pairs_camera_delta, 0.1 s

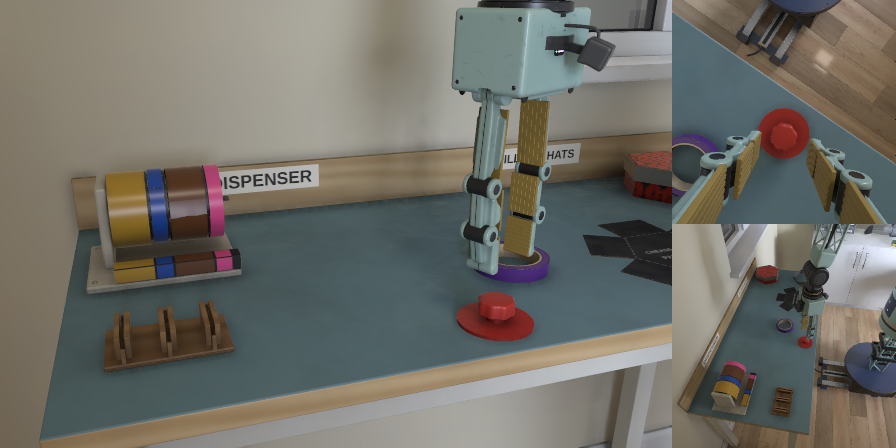R 181 18 688, 0 94 34, -72 23 -65, 60. Camera 350, 0 -94 -34

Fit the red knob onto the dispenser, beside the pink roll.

position x=+0 y=+28 z=+11 rotation rx=-0.1 ry=+0.1 rz=-0.1
